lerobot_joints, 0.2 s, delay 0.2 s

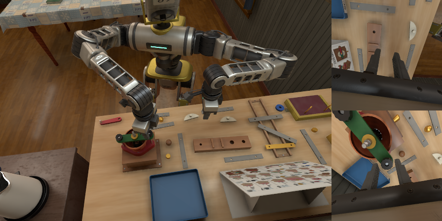R joints 117 -1 -114 68 -56 80 154, 476 41 218, 0 0 -100, -100 7 0, 36. L joints 103 65 -86 123 -76 100 -20, 346 248 218, -2 -1 -100, -98 -19 2, 29. Torso joints 385. Base. Camera 776 206 827, -55 -16 -82, -22 97 -4
{"right_j1.pos": 116.7, "right_j2.pos": -1.2, "right_j3.pos": -113.7, "right_j4.pos": 67.8, "right_j5.pos": -55.8, "right_j6.pos": 80.3, "right_j7.pos": 154.4, "right_grip.pos": 33, "left_j1.pos": 103.2, "left_j2.pos": 65.1, "left_j3.pos": -86.3, "left_j4.pos": 123.3, "left_j5.pos": -75.5, "left_j6.pos": 100.1, "left_j7.pos": -19.5, "left_grip.pos": 26, "t1.pos": 384.6, "forward.pos": 0.0, "left.pos": 0.0, "turn_left.pos": 0.0}

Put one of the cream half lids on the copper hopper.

{"right_j1.pos": 123.7, "right_j2.pos": 9.2, "right_j3.pos": -111.9, "right_j4.pos": 77.0, "right_j5.pos": -54.1, "right_j6.pos": 84.4, "right_j7.pos": 153.7, "right_grip.pos": 33, "left_j1.pos": 99.0, "left_j2.pos": 66.2, "left_j3.pos": -86.0, "left_j4.pos": 126.5, "left_j5.pos": -73.6, "left_j6.pos": 97.3, "left_j7.pos": -32.2, "left_grip.pos": 26, "t1.pos": 384.5, "forward.pos": -0.1, "left.pos": 0.1, "turn_left.pos": 0.0}
